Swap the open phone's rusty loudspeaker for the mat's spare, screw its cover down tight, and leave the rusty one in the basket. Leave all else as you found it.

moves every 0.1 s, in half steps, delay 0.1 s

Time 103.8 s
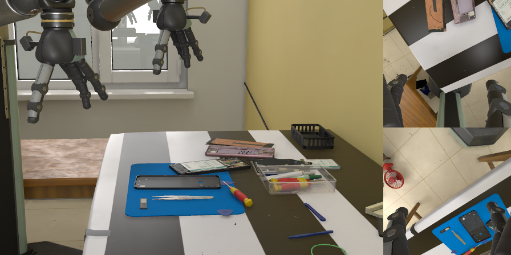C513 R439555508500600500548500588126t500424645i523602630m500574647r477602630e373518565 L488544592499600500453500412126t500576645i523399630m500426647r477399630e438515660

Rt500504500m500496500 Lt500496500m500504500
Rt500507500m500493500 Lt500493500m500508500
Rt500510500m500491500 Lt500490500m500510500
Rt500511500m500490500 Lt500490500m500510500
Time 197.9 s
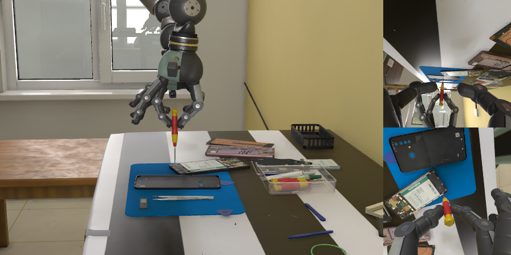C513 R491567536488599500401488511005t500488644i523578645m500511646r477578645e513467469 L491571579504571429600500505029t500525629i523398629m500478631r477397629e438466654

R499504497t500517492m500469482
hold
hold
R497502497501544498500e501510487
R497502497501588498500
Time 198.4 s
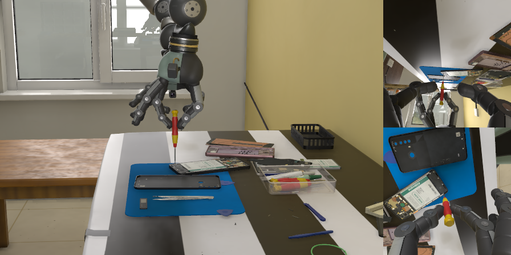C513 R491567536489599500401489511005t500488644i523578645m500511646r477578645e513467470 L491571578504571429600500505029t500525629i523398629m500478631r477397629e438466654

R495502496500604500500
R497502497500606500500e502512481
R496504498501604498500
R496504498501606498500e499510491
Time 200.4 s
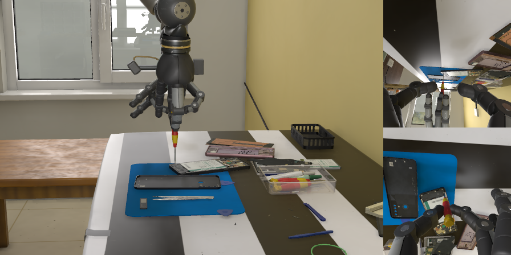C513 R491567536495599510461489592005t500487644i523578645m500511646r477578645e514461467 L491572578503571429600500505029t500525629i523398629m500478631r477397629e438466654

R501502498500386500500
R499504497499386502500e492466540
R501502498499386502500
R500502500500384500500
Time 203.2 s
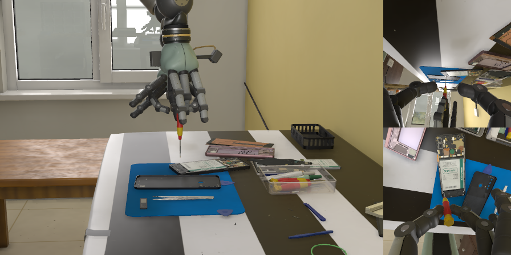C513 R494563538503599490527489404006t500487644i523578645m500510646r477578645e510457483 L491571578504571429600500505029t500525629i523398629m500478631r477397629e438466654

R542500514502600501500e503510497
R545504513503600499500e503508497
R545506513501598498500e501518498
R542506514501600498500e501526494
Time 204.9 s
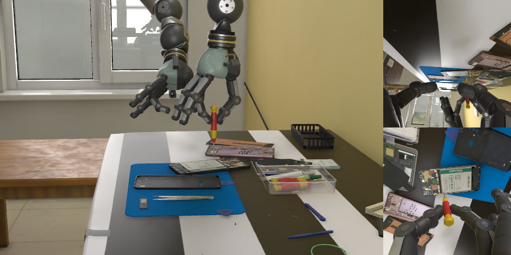C513 R512566543491600496407490464006t500487644i523578645m500510646r477578645e511463480 L491571578503571429600500505029t500525629i523398629m500478631r477397629e438466654

R503500499
R504500500
R504500502
hold
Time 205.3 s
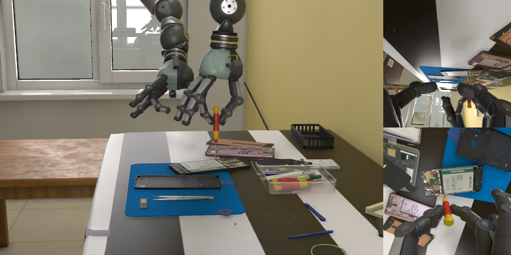C513 R513567544491600496407490464006t500487644i523578645m500510646r477578645e511463480 L491571578504571429600500505029t500525629i523398629m500478631r477397629e438466654

hold
R499498497
hold
hold
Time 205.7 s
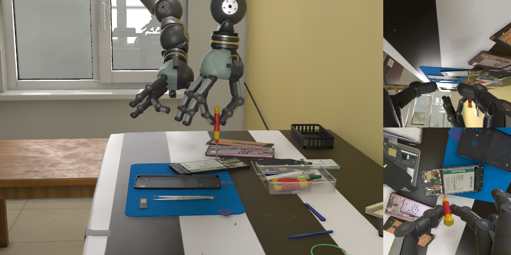C513 R513567544491600496407490464006t500487644i523578645m500510646r477578645e510463481 L491571578504571429600500505029t500525629i523398629m500478631r477397629e438466654

hold
R498502499
R498504499
hold
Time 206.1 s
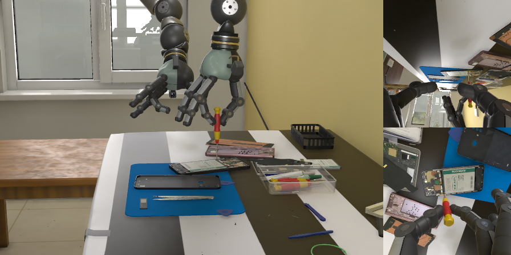C513 R514567544491600496407490464006t500487644i523578645m500510646r477578645e510463481 L491571578504571429600500505029t500525629i523398629m500478631r477397629e438466654

R499500497
hold
hold
hold
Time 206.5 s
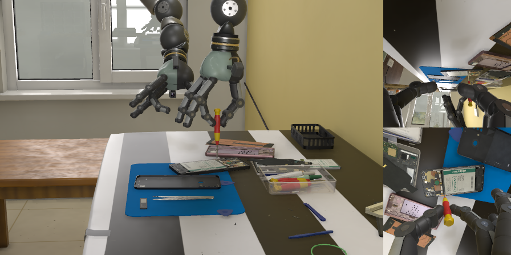C513 R514568544491600496407490464006t500487644i523578645m500510646r477578645e510464481 L491571578504571429600500505029t500525629i523398629m500478631r477397629e438466654

R498500499
R498502499
hold
hold
hold
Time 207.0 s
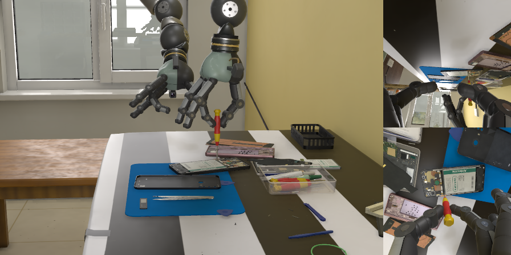C513 R514568544491600496407490464006t500487644i523578645m500510646r477578645e510464481 L491571578504571429600500505029t500525629i523398629m500478631r477397629e438466654

R500498496
R501498494
R501498492
R499498491
R499498493
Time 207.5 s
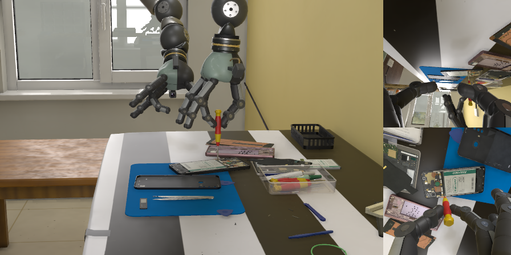C513 R514568543491600496407490464006t500487644i523578645m500510646r477578645e511464480 L491571578504571429600500505029t500525629i523398629m500478631r477397629e438466654

R500496496
R499492497
R498490499
R498486499
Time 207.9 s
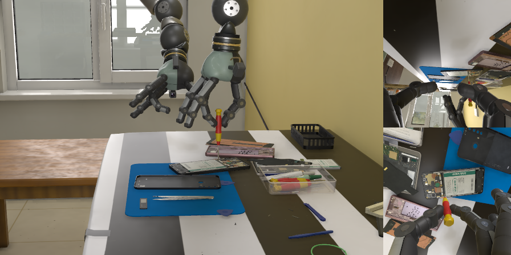C513 R514567542491600496407490464006t500487644i523578645m500510646r477578645e511463480 L491571578503571429600500505029t500525629i523398629m500478631r477397629e438466654

R499484497
hold
hold
hold
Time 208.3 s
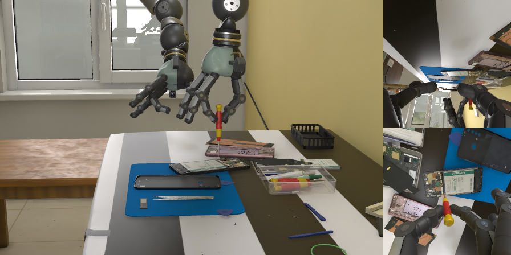C513 R514565542491600496407490464006t500487644i523578645m500510646r477578645e511462479 L491571578504571429600500505029t500525629i523398629m500478631r477397629e438466654

R489496495500546500500e505506489
R482496492500590500500e509510473
R474496489500606500500e510522461
R470496489500608500500e508532456
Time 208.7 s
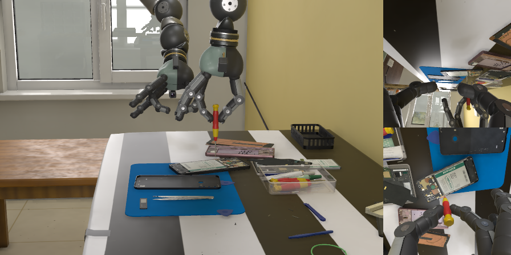C513 R512565542490599500401490505006t500487644i523578645m500510646r477578645e512463476 L491571579504571429600500505029t500525629i523398629m500478631r477397629e438466654

R465498490500608500500e505538457
R465496490501606498500
R462498488500608500500
R460498487500608500500
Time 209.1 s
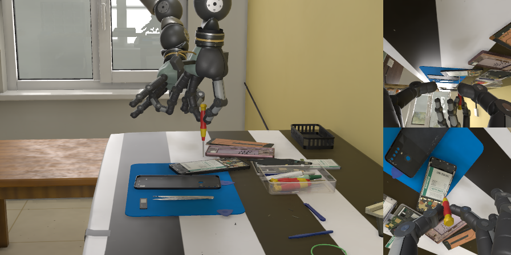C513 R505564540493600507436490576006t500487644i523578645m500510646r477578645e514470466 L491571578504571429600500505029t500525629i523398629m500478631r477397629e438466654

R462500488500606500500e499512487
R461500490500604500500e501498498
R463500489500604500500e501490507
R463502489500604500500e499498513
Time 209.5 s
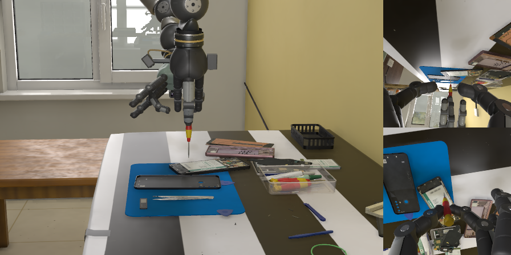C513 R497565538500600510509490599006t500487644i523578645m500510646r477578645e513474462 L491572578503571429600500505029t500525629i523398629m500478631r477397629e438466654

R469500491501602498500e498492519
R471502492501602498500e497490527
R477502492500592500500e495500526
R485502496500566500500e489548506
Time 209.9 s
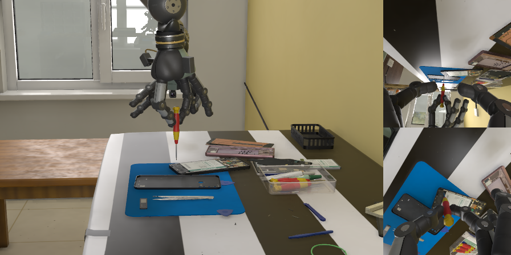C513 R491565536507599507574490566006t500487644i523578645m500510646r477578645e513473466 L491571578503571429600500505029t500525629i523398629m500478631r477397629e438466654

R494500498500532500500e488554497
hold
hold
hold
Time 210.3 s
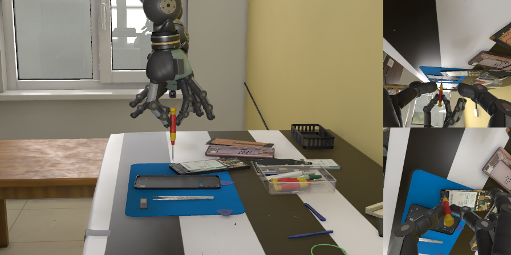C513 R490566536508600505587491548006t500487644i523578645m500510646r477578645e511480467 L491571578503571429600500505029t500525629i523398629m500478631r477397629e438466654

R494498498500480500500e507476499
R493500495501460498500e513448501
R493500495501452498500e511440505
R495500496500456500500e508444506
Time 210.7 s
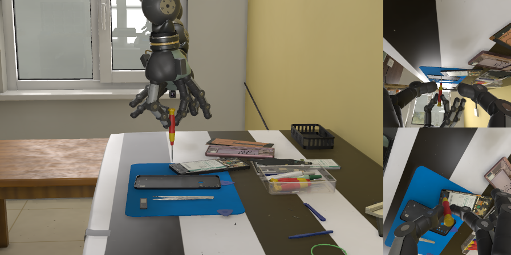C513 R489566535508599507576490564006t500487644i523578645m500510646r477578645e513475467 L491571579504571429600500505029t500525629i523398629m500478631r477397629e438466654

R495498496500472500500
R497498497
Re500496500
hold
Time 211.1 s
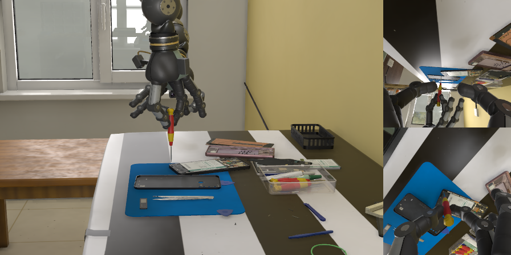C513 R489566535506599508564490576006t500487644i523578645m500510646r477578645e514467468 L491571579504571429600500505029t500525629i523398629m500478631r477397629e438466654

hold
R498506499
R499510497
R499510497
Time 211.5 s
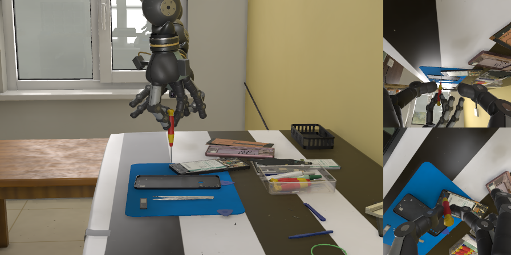C513 R489567535506599508564490576006t500487644i523578645m500510646r477578645e514467468 L491572578503571429600500505029t500525629i523398629m500478631r477397629e439465654

R499508497502500501500
hold
hold
hold
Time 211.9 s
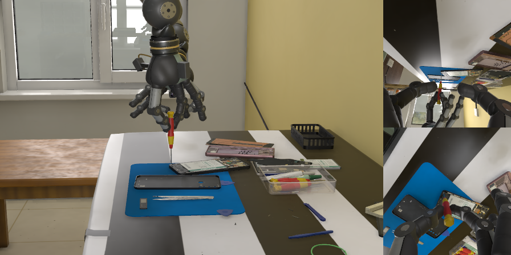C513 R489568535506599509564489576005t500487644i523578645m500511646r477578645e514468468 L491571578504571429600500505029t500525629i523398629m500478631r477397629e439465654

R501504498498452499500
R501504498498404499500e504476495
R502504496499386502500
R502506496499386502500e502466505
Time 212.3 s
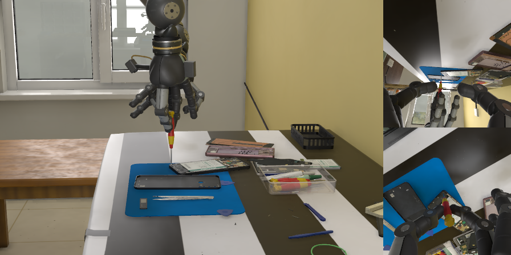C513 R489568535502599510524490596005t500487644i523578645m500511646r477578645e514465467 L491572578504571429600500505029t500525629i523398629m500478631r477397629e439465654

R501506498499386502500
R500504500500384500500
R498504499500382500500
R499504497498382499500e490466539
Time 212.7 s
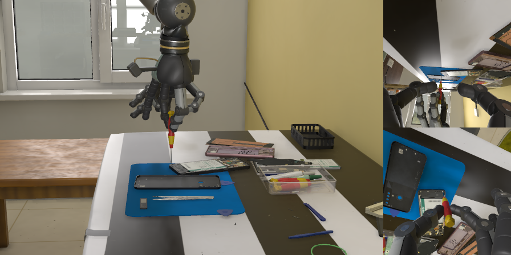C513 R489568536494599508443490582005t500488644i523578645m500511646r477578645e514458469 L491571579504571429600500505029t500525629i523398629m500478631r477397629e438466654

R499504497497384501500
R500504500499384502500
R498504499500384500500e487496536
R496504498500382500500e490514528
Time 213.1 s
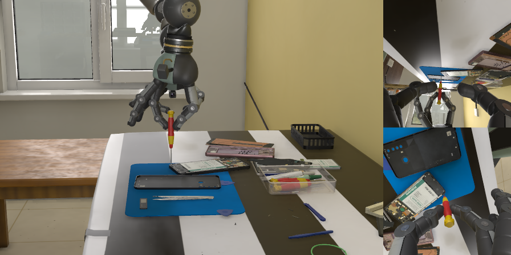C513 R489568536490600500401490510005t500487644i523578645m500511646r477578645e512451477 L491572579503571429600500505029t500525629i523398629m500478631r477397629e438466654

R494504498499384502500e492520525
R496504498498384499500e491520527
R496504498498382499500e492520525
R496504498500384500500e493522517
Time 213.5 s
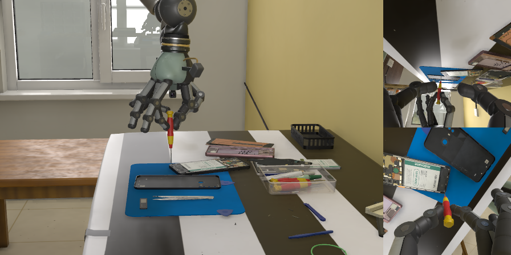C513 R488568536494600493428490431005t500487644i523578645m500511646r477578645e510453482 L491571578504571429600500505029t500525629i523398629m500478631r477397629e438466654

R495504496500384500500e495516513
R496504494500384500500e495514511 Le500502500
R497504497498382499500e499514508
R497504497498384499500e500514504
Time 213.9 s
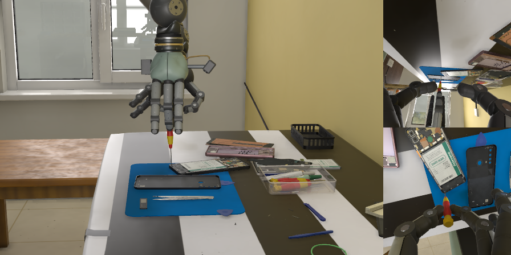C513 R488568536502600491506490401005t500487644i523578645m500510646r477578645e509455485 L491571578504571429600500505029t500525629i523398629m500478631r477397629e438466654

R495504496499384502500e501506498
R498506495499384502500e505508489 Le503502499
R499504493500384500500e505502487
R498504495500392500500e508508482
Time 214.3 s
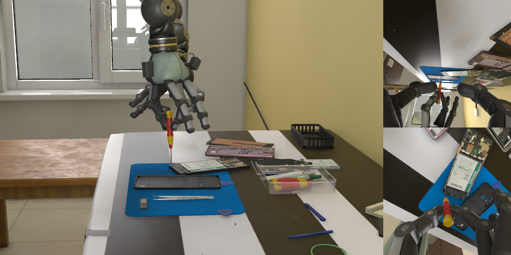C513 R488568535508600495580490440005t500487644i523578645m500510646r477578645e509457484 L491571578503571429600500505029t500525629i523398629m500478631r477397629e438466654

R500500496500432500500e505512483 Le504498500
R499494497500482500500
R498492499500544500500
R496492500500592500500e497514507
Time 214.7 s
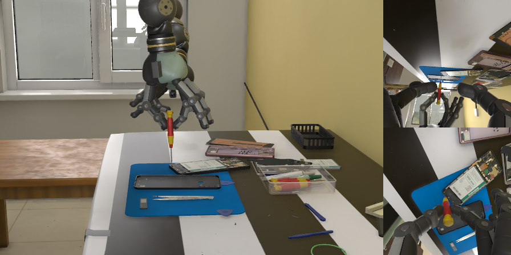C513 R488567535510600497592490462006t500487644i523578645m500510646r477578645e511458481 L491571578503571429600500505029t500525629i523398629m500478631r477397629e438466654

R497494501501612498500e496516509
R500496500501618498500e497512507
R498498499501618498500e498508506
R500498500501616498500e499502502
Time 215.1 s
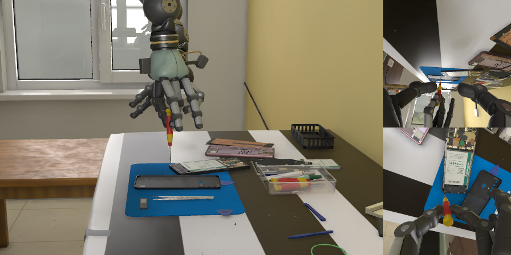C513 R488566535504599491531490405006t500487644i523578645m500510646r477578645e510461483 L491571579504571429600500505029t500525629i523398629m500478631r477397629e438466654

R500500500502614501500e502502494
R501498498502616501500e505498489
R501498498501616498500e505504483
R501500498501616498500e507506479
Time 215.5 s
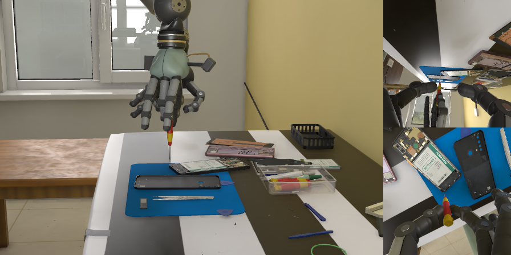C513 R488566536496600491458490410005t500487644i523578645m500510646r477578645e511460481 L491571578503571429600500505029t500525629i523398629m500478631r477397629e438466654

R501498498503618499500e509506473
R499496497503618499500
R499498497502618501500
R500500496500616500500e507518468
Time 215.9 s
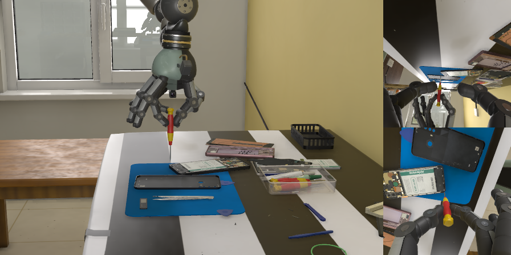C513 R488566536491600497404490475005t500487644i523578645m500510646r477578645e512463475 L491571579504571429600500505029t500525629i523398629m500478631r477397629e438466654

R500500496500616500500e506508470
R497498497501616498500
R497498497501616498500
R497498497502616501500
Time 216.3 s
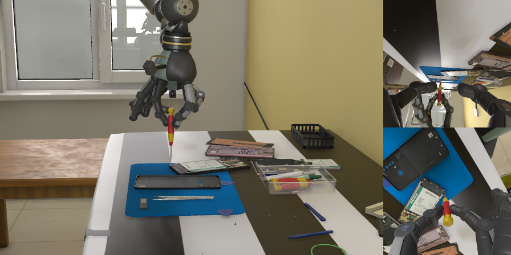C513 R489566536492600505419490558005t500487644i523578645m500510646r477578645e514468467 L491571579504571429600500505029t500525629i523398629m500478631r477397629e438466654

R498498495502616501500
R497500497501616498500e497528488
R496500498501612498500e498500510
R494498498501608498500e500490515
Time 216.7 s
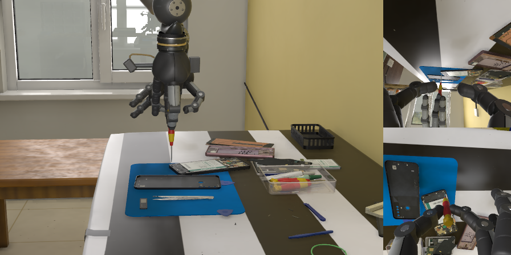C513 R489566535499599510492490599005t500487644i523578645m500510646r477578645e513475462 L491571578504571429600500505029t500525629i523398629m500478631r477397629e438466654

R496498498500606500500e497502518
R496498498500604500500e498490525
R499498497501580498500
R499498497501536498500
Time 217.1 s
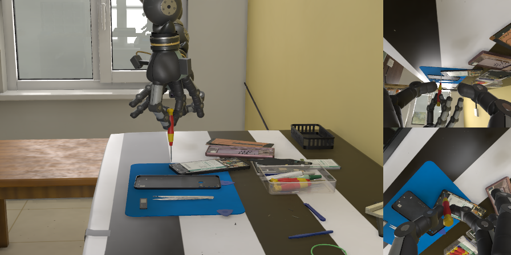C513 R489566535506600508564490576005t500487644i523578645m500510646r477578645e513474466 L491571578503571429600500505029t500525629i523398629m500478631r477397629e438466654

hold
hold
R497502497500500500500e500492504
R495508496e501486507
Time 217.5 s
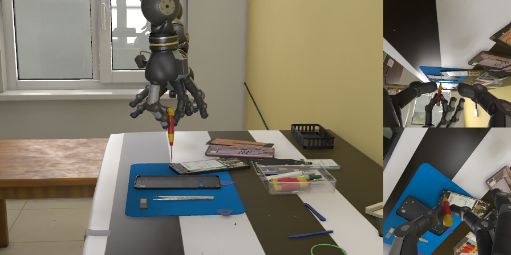C513 R489566535507599507570490571005t500487644i523578645m500510646r477578645e513473467 L491571578504571429600500505029t500525629i523398629m500478631r477397629e438466654

R496510498e501488507
R496508498e501486507
R499504497
hold
